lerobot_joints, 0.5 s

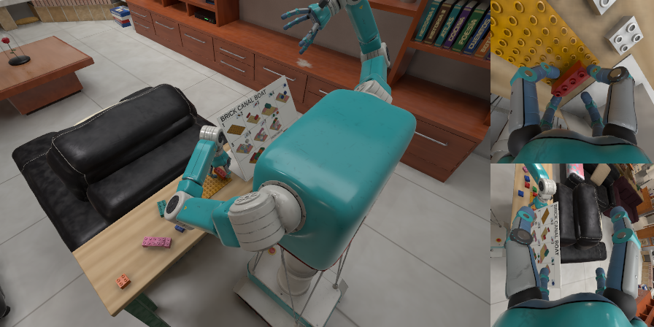R joints 37 80 24 118 -61 85 -89, 356 -307 505, 48 69 -54, 82 -58 0, 126, tips 0 -73 123, 72 0 123, 0 72 123, -72 0 123. L joints 51 16 -51 89 -128 98 62, 425 33 40, -1 -10 -99, 100 -8 0, 57, tips 0 36 123, 33 0 120, 0 -34 123, -30 0 123. Torso joints 450. Base. Camera -119 489 858, 45 -50 -74, -76 -65 -2
{"right_j1.pos": 36.8, "right_j2.pos": 79.7, "right_j3.pos": 23.7, "right_j4.pos": 118.3, "right_j5.pos": -60.7, "right_j6.pos": 84.7, "right_j7.pos": -89.0, "right_grip.pos": 100, "right_thumb_x.pos": 0.0, "right_thumb_y.pos": -72.6, "right_thumb_z.pos": 123.2, "right_index_x.pos": 72.4, "right_index_y.pos": 0.0, "right_index_z.pos": 123.3, "right_middle_x.pos": 0.0, "right_middle_y.pos": 72.4, "right_middle_z.pos": 123.3, "right_ring_x.pos": -72.4, "right_ring_y.pos": 0.0, "right_ring_z.pos": 123.3, "left_j1.pos": 50.7, "left_j2.pos": 15.7, "left_j3.pos": -51.1, "left_j4.pos": 89.2, "left_j5.pos": -127.9, "left_j6.pos": 98.1, "left_j7.pos": 61.8, "left_grip.pos": 45, "left_thumb_x.pos": 0.0, "left_thumb_y.pos": 35.9, "left_thumb_z.pos": 122.9, "left_index_x.pos": 32.9, "left_index_y.pos": 0.0, "left_index_z.pos": 119.6, "left_middle_x.pos": 0.0, "left_middle_y.pos": -34.4, "left_middle_z.pos": 123.1, "left_ring_x.pos": -29.5, "left_ring_y.pos": 0.0, "left_ring_z.pos": 123.3, "t1.pos": 450.3, "forward.pos": 0.0, "left.pos": 0.0, "turn_left.pos": 0.0}

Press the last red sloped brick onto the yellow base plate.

{"right_j1.pos": 36.8, "right_j2.pos": 79.7, "right_j3.pos": 23.7, "right_j4.pos": 118.3, "right_j5.pos": -60.7, "right_j6.pos": 84.7, "right_j7.pos": -89.0, "right_grip.pos": 100, "right_thumb_x.pos": 0.0, "right_thumb_y.pos": -72.5, "right_thumb_z.pos": 123.2, "right_index_x.pos": 72.3, "right_index_y.pos": 0.0, "right_index_z.pos": 123.3, "right_middle_x.pos": 0.0, "right_middle_y.pos": 72.3, "right_middle_z.pos": 123.3, "right_ring_x.pos": -72.3, "right_ring_y.pos": 0.0, "right_ring_z.pos": 123.3, "left_j1.pos": 50.3, "left_j2.pos": 15.3, "left_j3.pos": -50.9, "left_j4.pos": 88.7, "left_j5.pos": -128.3, "left_j6.pos": 96.9, "left_j7.pos": 62.3, "left_grip.pos": 33, "left_thumb_x.pos": 0.0, "left_thumb_y.pos": 7.7, "left_thumb_z.pos": 111.7, "left_index_x.pos": 32.9, "left_index_y.pos": 0.0, "left_index_z.pos": 119.7, "left_middle_x.pos": 0.0, "left_middle_y.pos": 4.8, "left_middle_z.pos": 103.5, "left_ring_x.pos": -29.9, "left_ring_y.pos": 0.0, "left_ring_z.pos": 123.4, "t1.pos": 450.3, "forward.pos": 0.0, "left.pos": 0.0, "turn_left.pos": 0.0}
